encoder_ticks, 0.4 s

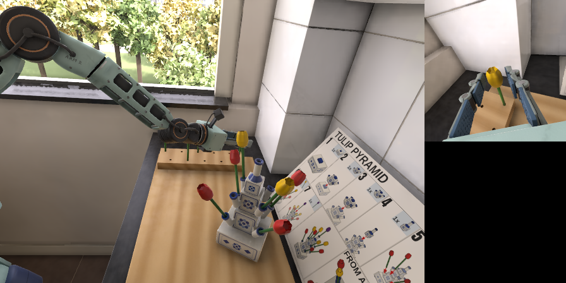R joints -26 48 -22 92 -18 -30 -151, 817 168 1059, 91 24 -35, 26 -97 0, 44. Torso joints 389. Base. Camera 447 -464 1468, 33 80 -51, 94 -34 8
1752,2592,1799,3094,1844,1705,334,44,389,0,0,2048

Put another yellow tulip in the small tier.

1752,2592,1800,3093,1844,1705,334,18,389,0,0,2048
